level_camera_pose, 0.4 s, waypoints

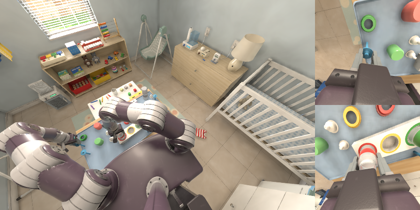R -299 833 244, 1 100 -1, 88 0 47, 53. L -610 828 174, 0 100 1, 95 0 32, 28. Base. Camera 938, 0 85 53, 100 0 0
R425708311501600499588500547053 L347707293500600501595500532028 B500500500

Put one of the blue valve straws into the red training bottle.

R425710311501600499588500547050 L347707293499600501595500532010
